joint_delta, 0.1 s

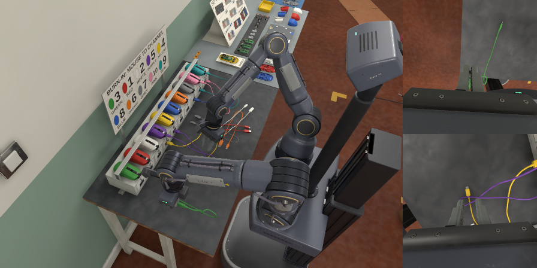R joints -1 40 31 109 -43 44 -12, 424 -14 100, 7 21 -98, 94 -33 0, 22. L joints -10 6 -21 99 -19 72 -5, 395 339 247, 0 1 -100, 0 -100 -1, 3. Torso joints 498. Base. Camera 156 714 1187, 23 -57 -79, -92 -40 2

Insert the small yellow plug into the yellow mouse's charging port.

R499524484525456459536500 L500500500501500499500497 B500500500
